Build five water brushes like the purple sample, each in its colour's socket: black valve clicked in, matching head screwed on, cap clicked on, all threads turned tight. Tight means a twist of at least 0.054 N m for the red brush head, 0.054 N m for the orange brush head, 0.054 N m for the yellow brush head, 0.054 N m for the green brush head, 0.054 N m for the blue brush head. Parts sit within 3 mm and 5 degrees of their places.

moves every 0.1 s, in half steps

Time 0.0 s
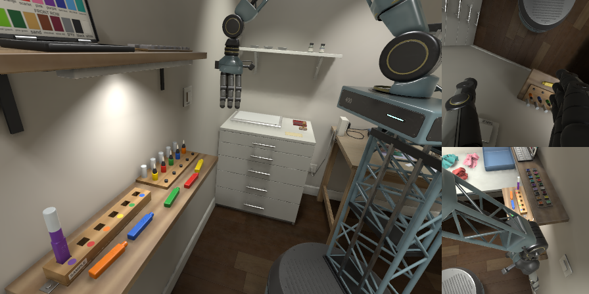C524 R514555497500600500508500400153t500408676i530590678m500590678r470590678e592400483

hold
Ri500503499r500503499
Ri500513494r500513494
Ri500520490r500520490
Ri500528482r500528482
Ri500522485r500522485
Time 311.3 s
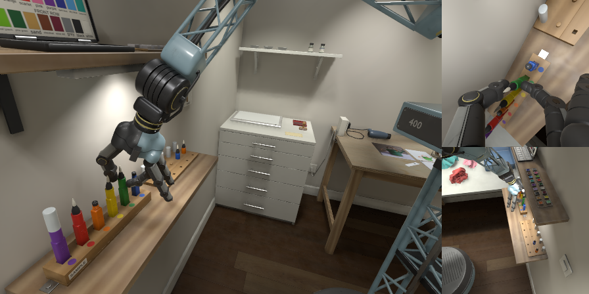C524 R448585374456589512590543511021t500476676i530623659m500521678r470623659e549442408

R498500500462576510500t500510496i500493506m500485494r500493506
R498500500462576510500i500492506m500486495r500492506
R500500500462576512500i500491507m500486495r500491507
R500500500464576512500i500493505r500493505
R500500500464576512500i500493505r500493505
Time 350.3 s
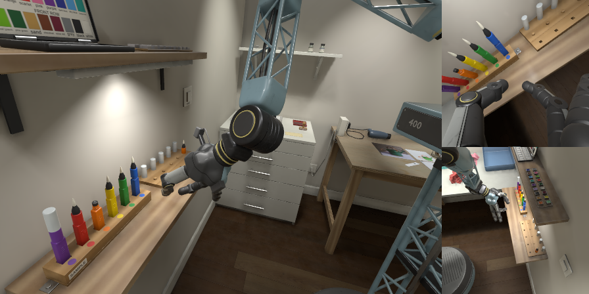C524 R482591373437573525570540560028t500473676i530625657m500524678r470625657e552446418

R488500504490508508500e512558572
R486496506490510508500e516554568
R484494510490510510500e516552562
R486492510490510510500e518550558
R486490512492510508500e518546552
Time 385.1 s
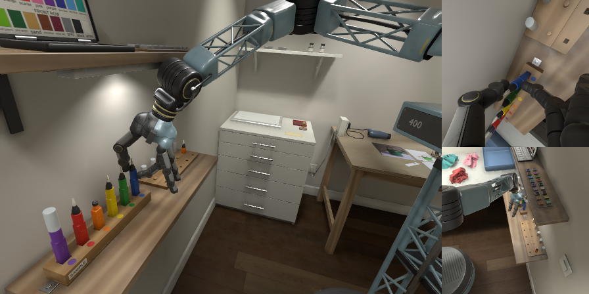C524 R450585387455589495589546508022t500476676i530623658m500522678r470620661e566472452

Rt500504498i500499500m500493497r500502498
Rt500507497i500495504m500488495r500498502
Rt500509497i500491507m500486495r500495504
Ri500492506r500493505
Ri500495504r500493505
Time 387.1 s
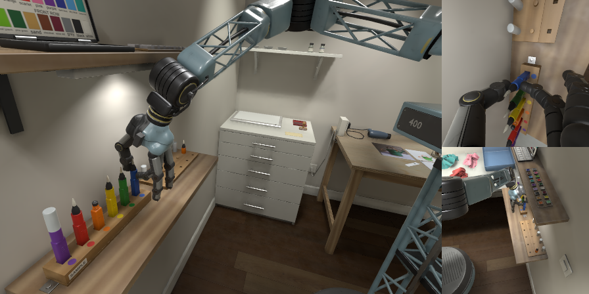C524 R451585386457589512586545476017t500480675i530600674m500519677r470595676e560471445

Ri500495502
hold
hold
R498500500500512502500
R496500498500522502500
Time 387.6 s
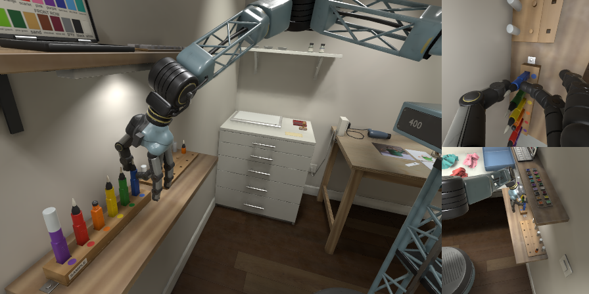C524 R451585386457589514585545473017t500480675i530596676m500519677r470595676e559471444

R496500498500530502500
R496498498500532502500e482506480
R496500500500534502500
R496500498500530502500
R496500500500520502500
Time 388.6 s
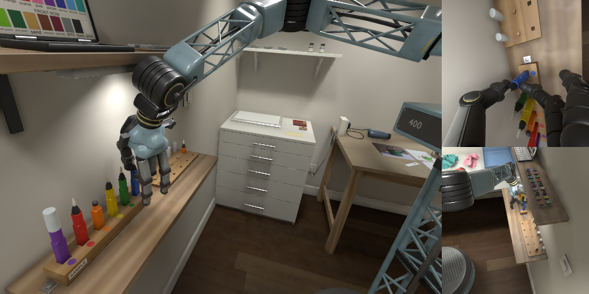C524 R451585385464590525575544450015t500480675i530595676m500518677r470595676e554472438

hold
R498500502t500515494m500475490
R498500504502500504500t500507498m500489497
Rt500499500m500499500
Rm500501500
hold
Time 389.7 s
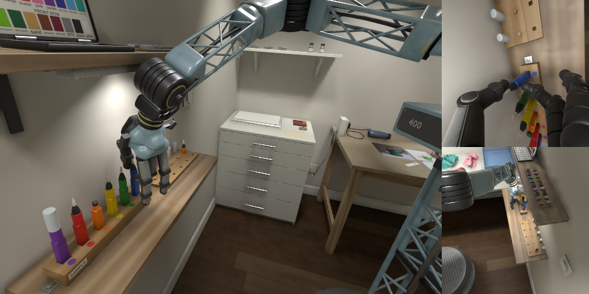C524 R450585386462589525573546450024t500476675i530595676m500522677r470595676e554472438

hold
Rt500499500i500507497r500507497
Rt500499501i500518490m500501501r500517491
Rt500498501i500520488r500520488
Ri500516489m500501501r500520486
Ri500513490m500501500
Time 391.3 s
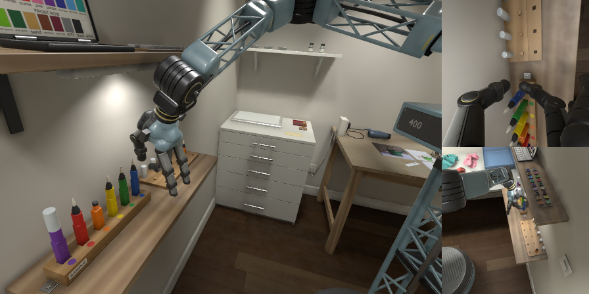C524 R458583398461587530581548467019t500477675i530623658m500519676r470623658e561465444

R530518600536454488500e532476524
R532520602536456486500e530478522
R532520604536460486500
R532524602534460484500
R530524604534462484500
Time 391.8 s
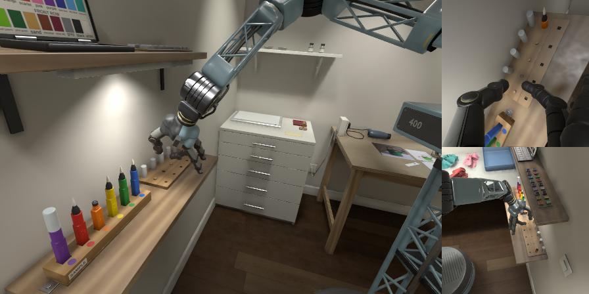C524 R466588424457581540590540515025t500475676i530625656m500523678r470625657e568459449

R530526604534462482500
R532528602536464482500e516492512
R532530598536464482500e512498510
R532534596536466480500e506502506
R528534588534468480500e500504502
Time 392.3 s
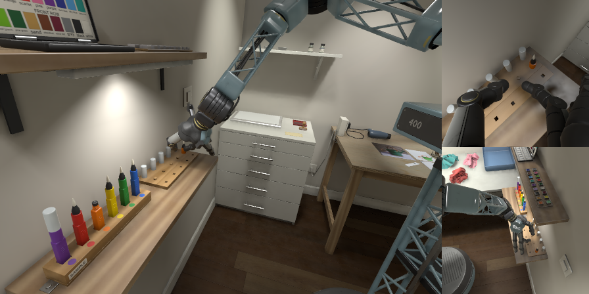C524 R473596450455574550583515553026t500475676i530625656m500523678r470625657e572457452

R524532574532470480500e496508500
R514526556524478484500
R504520538514488492500
R496510520506496498500
R498506508
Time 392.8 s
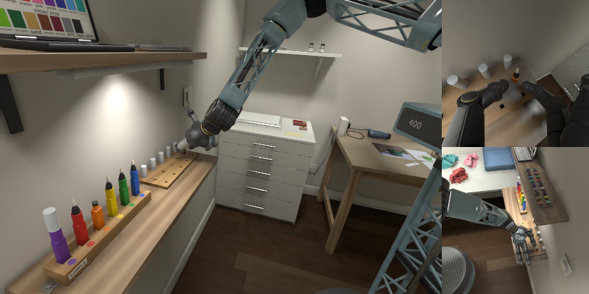C524 R476602463454569555574496568026t500475676i530625656m500523678r470625657e571460452

hold
hold
hold
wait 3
R500498498
hold
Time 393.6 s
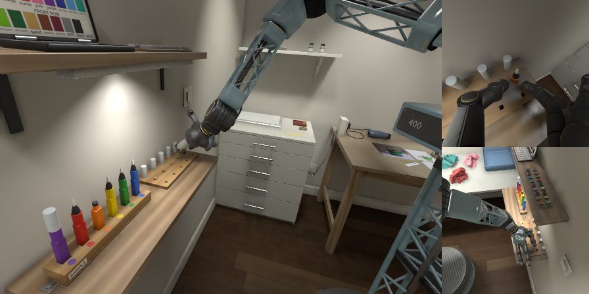C524 R476602464454569555574496567026t500475676i530625656m500523678r470625657e571460452

R498500498
hold
R500500500
hold
R498500502
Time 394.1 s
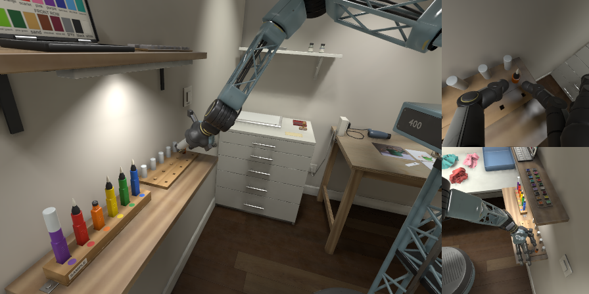C524 R476602463454569555574496567026t500475676i530625656m500523678r470625657e571460452

R492506506
R486510514
R484510518
R486510518
R488508514
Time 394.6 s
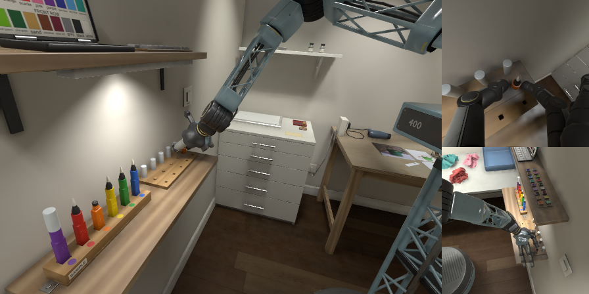C524 R472604467454569555574495567026t500475676i530625656m500523678r470625657e570462452

R492506510
hold
hold
Rt500502500m500498500
Rt500506500m500495500
hold
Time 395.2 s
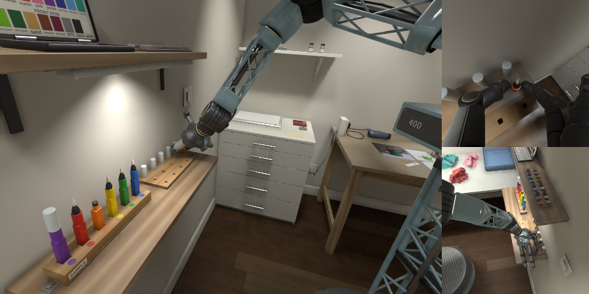C524 R471605468454569555574496567023t500476676i530625656m500522678r470625657e569463452

Rt500505500m500495500
Rt500503499i500499501m500496499r500499501
Rt500505497i500494505m500491496r500494505
Rt500509496i500493506m500485494r500493506
Ri500493506r500492506
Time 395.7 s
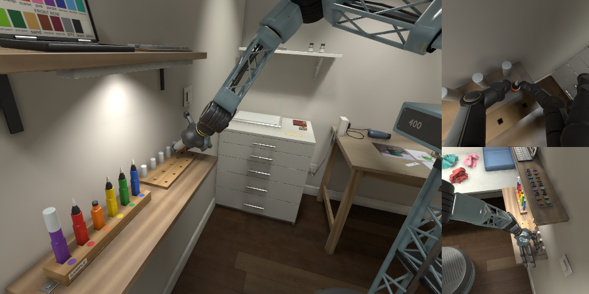C524 R472605468454569555574496567014t500480675i530620661m500518677r470619661e569463452

Rt500509497i500492506r500492506
Ri500492506r500492506
Ri500492506r500492505
Ri500492505r500492505
Ri500492505r500492505
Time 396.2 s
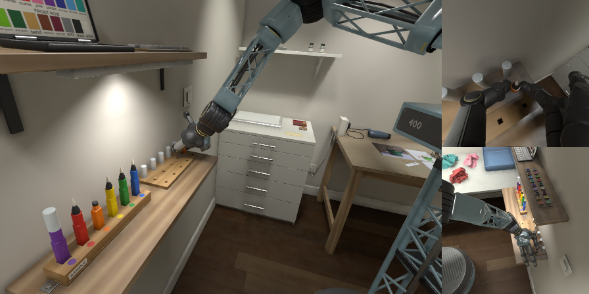C524 R472605468454569555574496567014t500481675i530608670m500518677r470608669e569463452

Ri500492505r500492505
R500498500i500492505r500492505
R500496498r500491504
R500492498
R500484498
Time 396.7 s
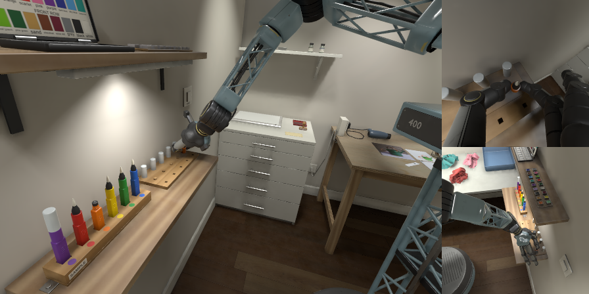C524 R472604468454569555574496567014t500481675i530599675m500518677r470595676e569463452

R500476484500502500500
R500472460500508500500
R500472426498512498500
R500470398498514498500e468478456
R502464382498514498500e464476448
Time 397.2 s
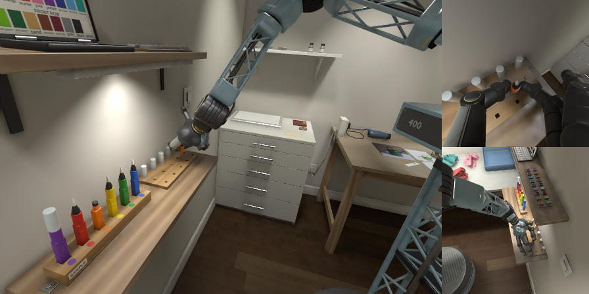C524 R472596452459570558579496561014t500481675i530599675m500518677r470595676e566457445

R504464376500514498500e462478444
R502464376500514500500
R500464374500512500500
R500464374500512498500
R498466374500514498500e460490434
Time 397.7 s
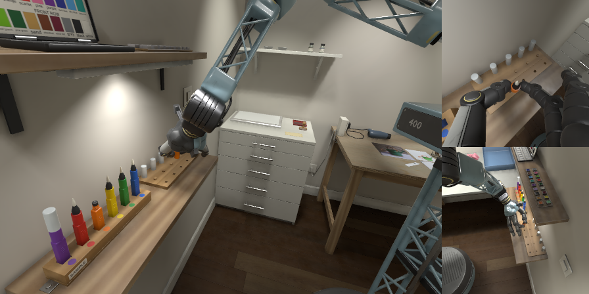C524 R473587421465571562585496553014t500481675i530599675m500518677r470595676e556452430

R494466374498514500500e460498434
R492466376500514500500e460500430
R490466376500514498500e458502424
R486468374500514498500e458508422
R478470376500516500500e458514418
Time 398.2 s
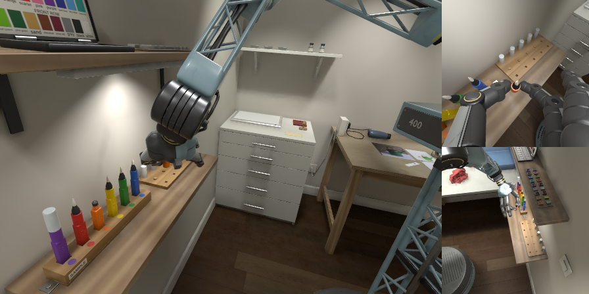C524 R471580393473571565590496543014t500481675i530599675m500518677r470595676e546451412

R474474378500516500500e458522416
R464478378500516500500e456530408
R452482382502518500500e456540402
R438490394502520500500e456554400
R426500410502520500500e458568402
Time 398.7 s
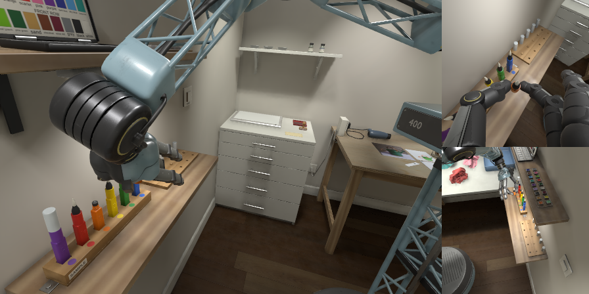C524 R459574361485571569596495526014t500481675i530599675m500518677r470595676e535460389

R418508434502520502500
R416518460502518502500
R424522480502516502500
R448524496502510502500
R472520504502506504500
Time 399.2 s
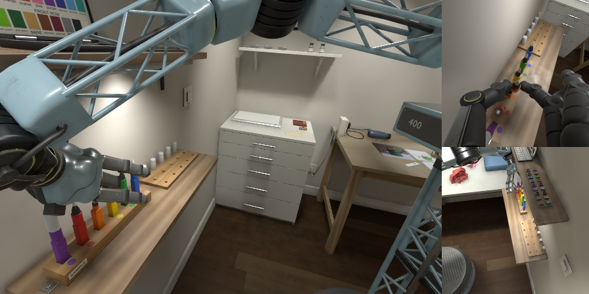C524 R443579353496570571599494512014t500481675i530599675m500518677r470595676e528479369

R490512506
hold
hold
hold
hold
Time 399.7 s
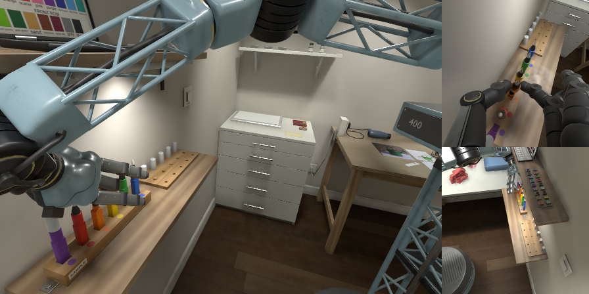C524 R442580353495570572599496511014t500481675i530599675m500518677r470595676e528481368

hold
R496498494498500500500
R494500488494500500500
R494502488
R496504494
R498504498
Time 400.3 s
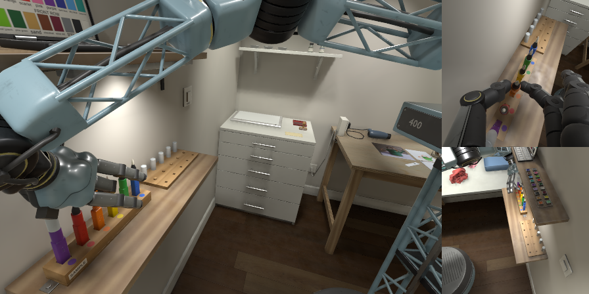C524 R441581351495571570599496511014t500481675i530599675m500518677r470595676e528482367

R498506498
R500510500
R500512500
R500512502
R500510500
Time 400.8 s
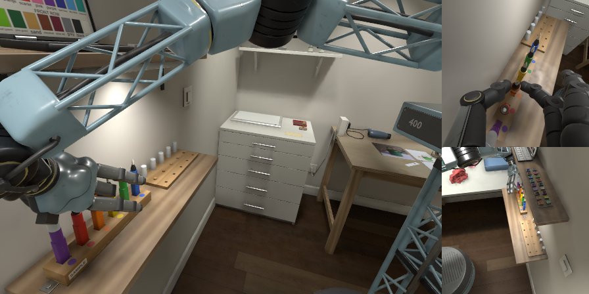C524 R441583351495571570599496511014t500481675i530599675m500518677r470595676e527484367

R500510500
R500510500
R500510500
R500508500
hold
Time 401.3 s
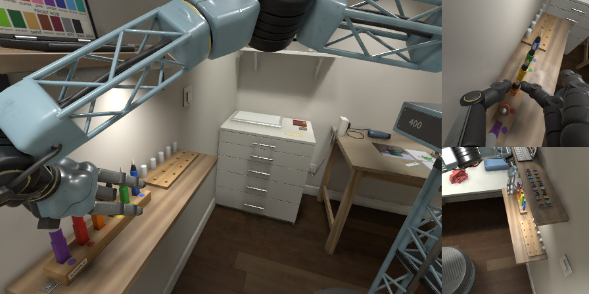C524 R441585351495571570599496511014t500481675i530599675m500518677r470595676e527485366

hold
R502500500t500504499m500493498
R502496500t500499500m500499500
Rm500501500
hold
Rt500499500m500501500
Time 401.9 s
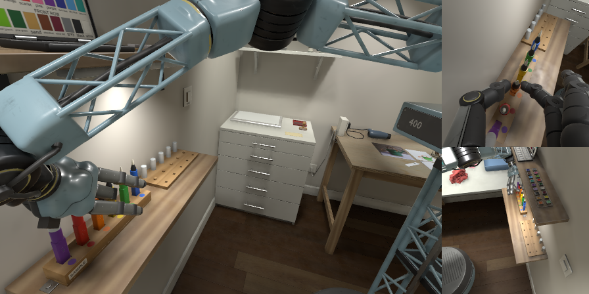C524 R441585351495571570599496511018t500479676i530599675m500520678r470595676e527485366

Ri500502499r500502499
Rt500495500m500504500
hold
Rt500497500i500505497r500506497
Rt500498500i500513492r500516491
Ri500514491m500501500r500520489
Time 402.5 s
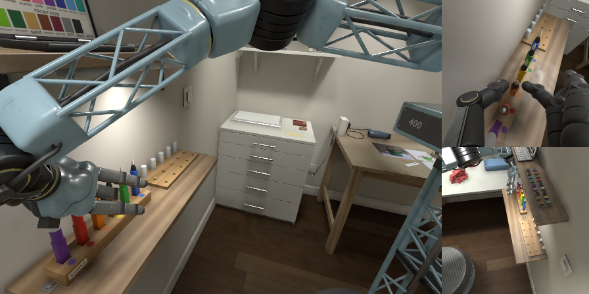C524 R441585351495571570599496511026t500475676i530605672m500523678r470602672e527485366

R500498502498498502500i500513491r500515491
R502498502492490510500t500499500i500510492r500512491
R504498504484482522500i500509492r500508493
R508498506474474528500i500508493r500507494
R508498506466470528500
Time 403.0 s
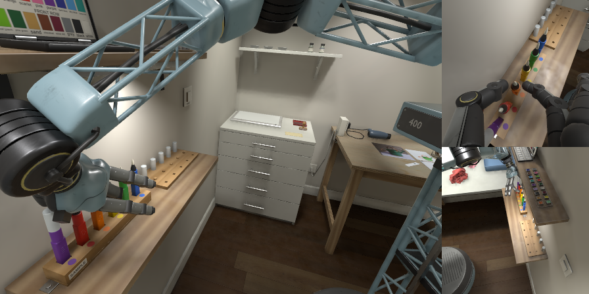C524 R441585351478576561597510522028t500473676i530622659m500524678r470622659e530475378

R508498506460468524500r500502498e538440632
R506498506454468518500
R506498508452470510500t500503500m500497500
R502496508454472502500t500505500m500495500
R500498506460486500500
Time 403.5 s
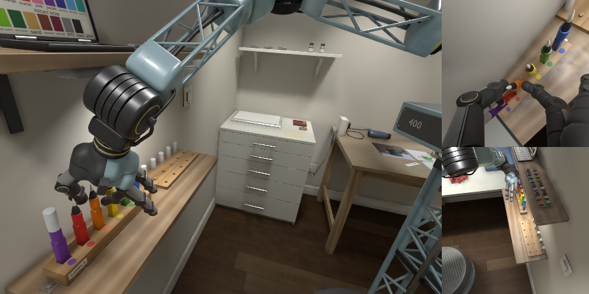C524 R442584352456587523586534537024t500475676i530624657m500522678r470624657e540465409

R498498502466516502500t500505500m500495500
R498500500466544506500t500501500m500498500
R498502498464566510500t500504498i500497503m500492497r500497503
R500502502462576512500t500507497i500493506m500487495r500494505e502524518
R500502500460580512500t500509496m500485494r500493506
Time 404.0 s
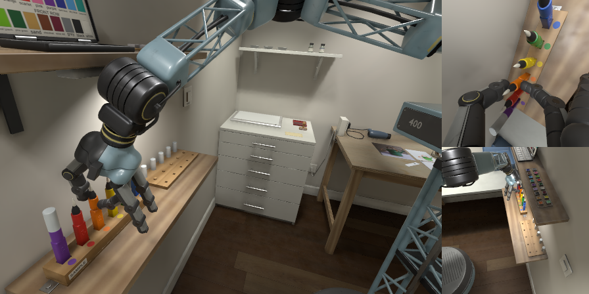C524 R441584352456589512589545490019t500477676i530622659m500519678r470622659e543469418

R500502500460582512500t500510497i500492506r500492506
R498500500460582512500i500492506r500492506
R498500500464576510500t500505499i500497502m500492498r500497502
R500500500468564510500t500500499i500503498m500499500r500504497e500524512
R500502500482538506500t500499500i500505496m500501500
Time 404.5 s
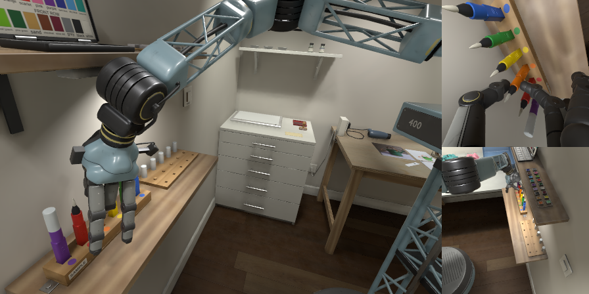C524 R441584352457589512559539429018t500478676i530613666m500519677r470614665e543474421

R500502500502496500500t500498500
R500500500520456494500m500501500
R500500500534432490500t500498500i500501499m500501500
R500498500538422490500t500497500m500503500
R500500500540418488500
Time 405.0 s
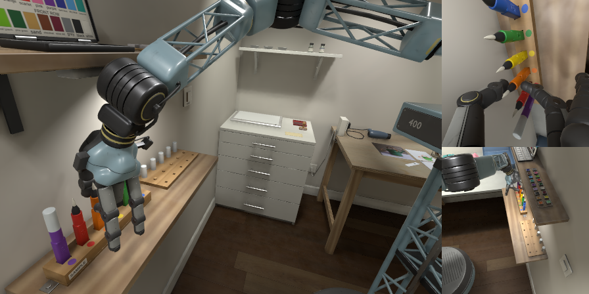C524 R441584352456589512578544455024t500475676i530618662m500521678r470619662e543471419

R500500500540418488500t500499500i500501499r500501499e500482490
R500498502540420488500i500504497r500503497
R502500498536426490500t500503500i500506495m500498500r500506495
R500500498532434492500t500505500m500496500r500505496
R500500500520462494500t500505500
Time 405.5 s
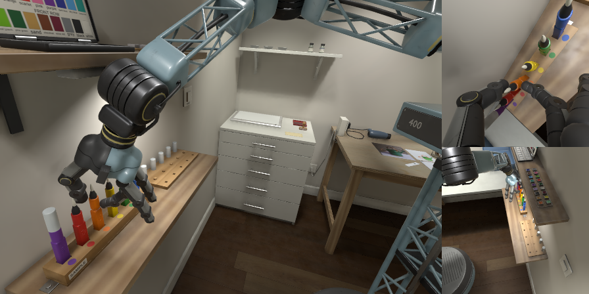C524 R441585352456589512588539528024t500475676i530623658m500522678r470624657e542467416

R500498502498504500500t500505500m500496500
R500500502478544506500t500501499m500498499
R500500500466568510500t500504498i500496503m500492497r500496504e502522518
R500500500462578512500t500508497i500493506m500487495r500493506
R500500500460582512500t500509497i500492506m500486495r500493506
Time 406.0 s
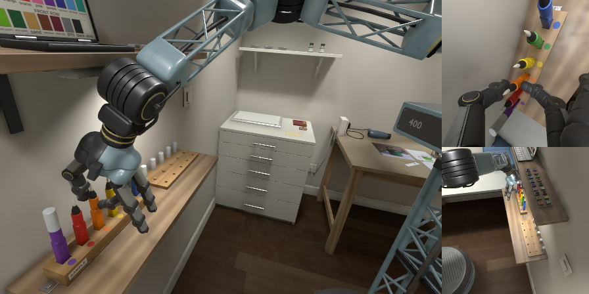C524 R441584352456589512589545490020t500477676i530621660m500520677r470622659e543469418

R500500498460580512500t500509497i500492506r500492506
R500500500460580512500i500492506r500492506
R500500500462576510500t500505499i500498502m500493498r500497502
R500500500468566510500t500501500i500504497m500499500r500503497e502524514
R500502500482538506500t500499500m500501500r500505496
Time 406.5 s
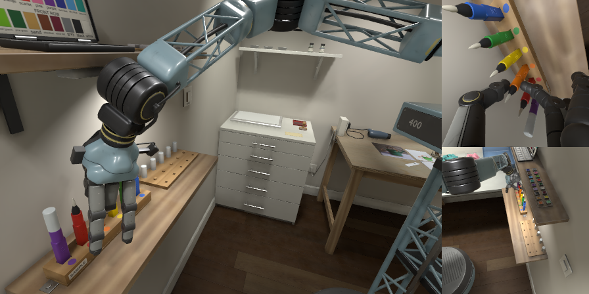C524 R441584352457589512555537425019t500478676i530614665m500520677r470614665e543474421

R500502500502496500500t500499500m500501500r500505497
R500500500522456494500t500498500m500501500
R500500500534432490500m500502500
R500498500538422490500t500498500
R500500500540420488500
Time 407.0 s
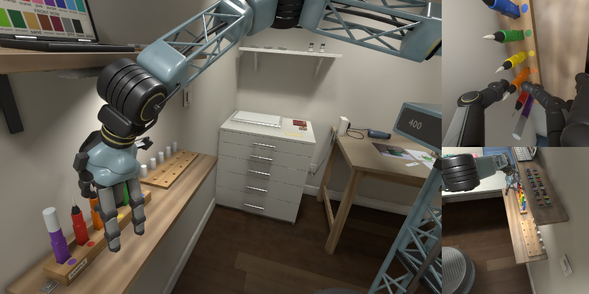C524 R441585352456589512578544455024t500475676i530618662m500522677r470619662e543471420

R500500500540418488500e498480486
R500498500540418488500i500503498r500502498
R500500500536424490500t500504500i500507495m500498501r500505495
R502500500532436492500t500505500m500497501
R500500500518462494500t500505500m500496501r500504496
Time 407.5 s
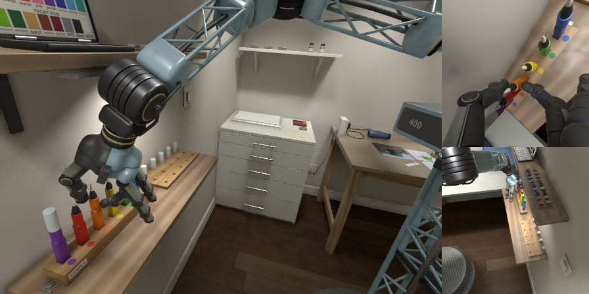C524 R441585352456589512588539528022t500476676i530624658m500522678r470622659e542466416

R500498500498504500500t500501500m500499500e500506504
R500500502478544506500t500503498i500498501m500493497r500499501
R500500500466568510500t500507497i500494505m500488495r500495504
R500500500462578512500t500510496i500493506m500485494r500493506
R500500500460582512500i500492506r500492506
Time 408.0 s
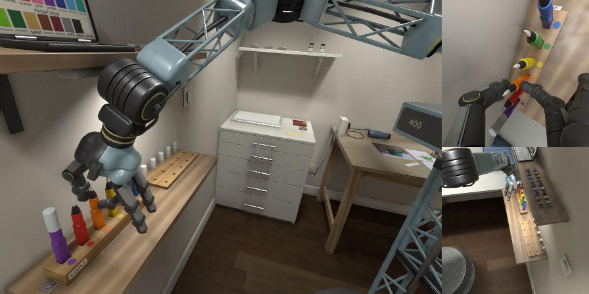C524 R441584352456589512590544498020t500478676i530621660m500520678r470621659e543469418

R500500500460582512500i500492506r500492506e500528516
R498500498460580512500i500492506r500492506
R500500500464576510500t500505498i500498501m500492498r500498502
R500500500468566510500t500501500i500504497m500499500r500504497
R500500500482538506500t500499500m500501500
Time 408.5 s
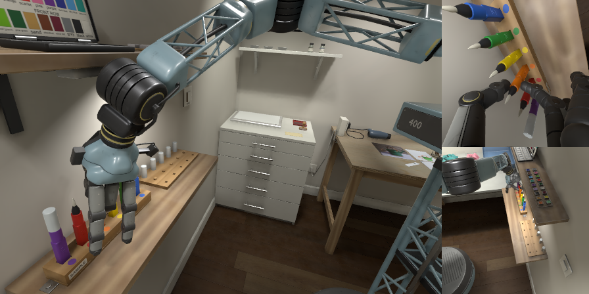C524 R441585352457589512559538429019t500478675i530612667m500520678r470613666e543475421

R500500500502494500500t500498500
R500500500522456494500t500498500m500501500
R500500500534432492500t500498500m500501500
R500498500538422490500t500497500m500502500
R502500502540420488500t500498500e500482490
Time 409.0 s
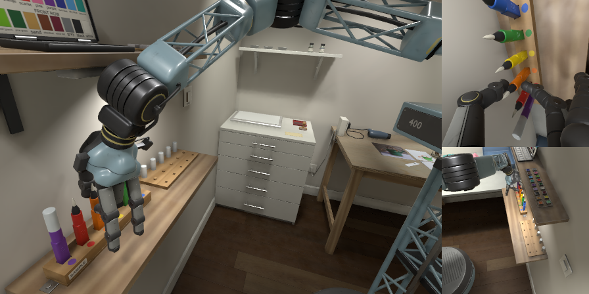C524 R441585352456589512578545455024t500475676i530617663m500522678r470617663e543471419

R502500500540420488500i500501499r500501500
R500500500540420488500i500504497m500501500r500504497
R498498498536424490500t500503500i500508494m500497500r500507495
R500500500532434490500t500505500m500496500
R500500502524452492500t500505500
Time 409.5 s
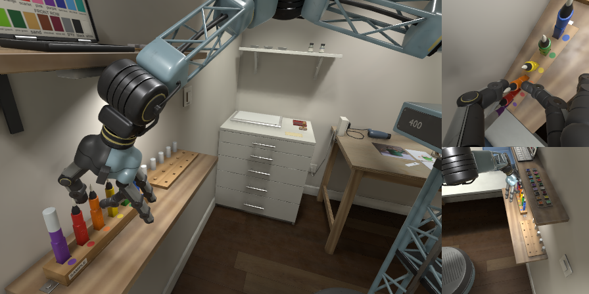C524 R441585352456589512588539528023t500476676i530623658m500522678r470623658e542466416

R500498500512476496500t500505500m500496500
Rt500502499i500499501m500495499r500499501
Rt500505497i500496503m500490496r500496504
Rt500508496i500492506m500485494r500493506
R500500500498502500500i500493506r500491507
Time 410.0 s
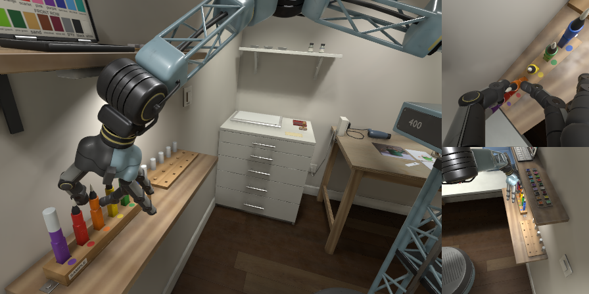C524 R441585352457589512585536539018t500478675i530620661m500519677r470621661e542466415

R500500502490520504500t500509497i500492506r500490508
R498498502480540506500i500492506r500493505
R498500500470560510500i500492506r500497502e502516514
R498500500466570512500i500492505r500498501
R500500500462578512500i500492505r500497502
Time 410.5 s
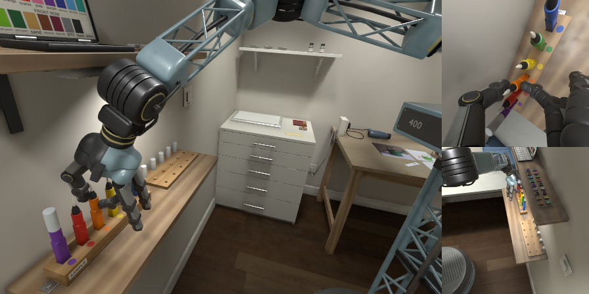C524 R441585352456589512590544498019t500478676i530610669m500519677r470609670e542468417

R500498500460580512500r500496502e502524518
R500500500460580512500i500493504r500496502
R498500500462580512500t500508497i500495502m500489496r500498501
R498500500466572512500t500503499i500499500m500495499r500501499
R500502498472558510500t500499500i500504498m500501500r500503499
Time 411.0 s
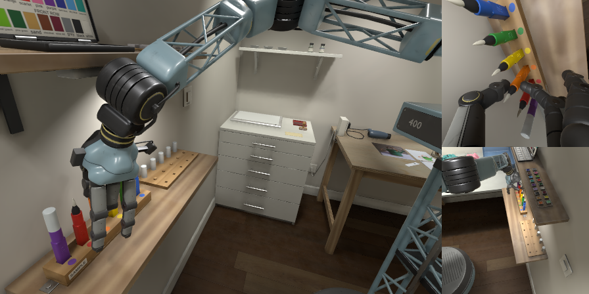C524 R441584352456589512559539430019t500478675i530600674m500519677r470605672e543474421

R500500502490522504500
R500500502510480498500t500499500m500501500
R500500498526444492500t500499500m500501500e500488494
R502500500536426490500t500498500m500502500
R500500502540420488500t500497500r500501499
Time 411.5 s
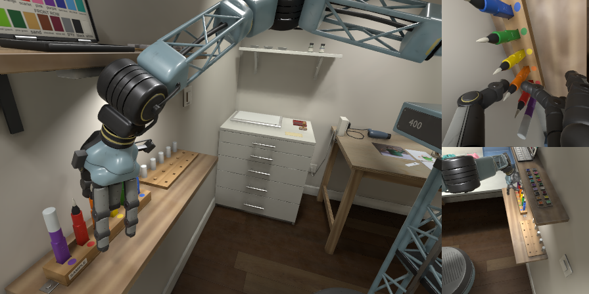C524 R441585352456589512573543446023t500476676i530605672m500522678r470607671e543472420

R500500500540418488500t500498500
R500498498540420488500i500502498r500504497
R500498500538422490500t500501500i500520485r500518486e500484490
R502500500534430490500t500504500m500497500r500521484
R500500502528440492500t500505500
